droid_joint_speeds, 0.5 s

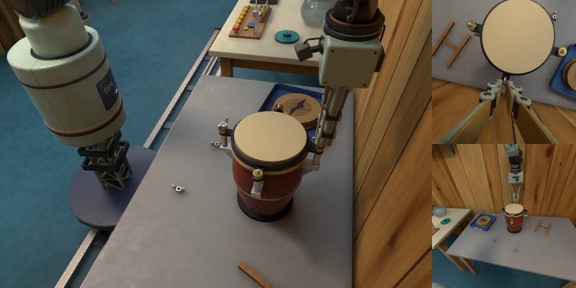R joints 24 45 88 0 47 -20, 819 -354 976, 0 0 -100, 7 100 0, 11. Torso joints 143. Base. Camera 678 -870 1470, -13 68 -72, 99 13 -7

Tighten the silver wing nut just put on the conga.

[0.02, 0.08, -0.20, 0.00, 0.12, -0.02, 0.94, 0.000, 0.000, 0.000, 0.000]
